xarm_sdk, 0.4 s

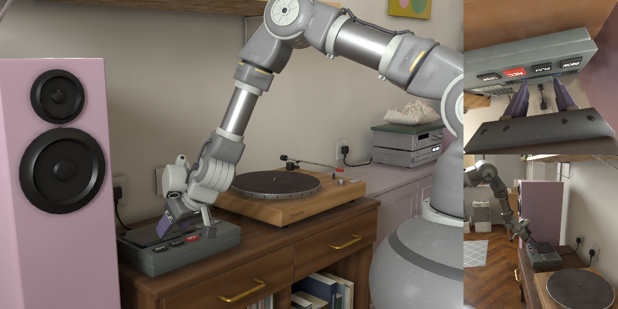R 339 546 83, 50 50 -71, -71 71 0, 50. Camera -705 370 465, 98 3 -20, 3 -100 -1
arm.set_servo_cartesian([338.7, 545.6, 82.5, -179.6, 44.7, -134.7])
arm.set_gripper_position(449)

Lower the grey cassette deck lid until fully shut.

arm.set_servo_cartesian([337.4, 545.2, 70.0, -180.2, 44.5, -135.1])
arm.set_gripper_position(637)
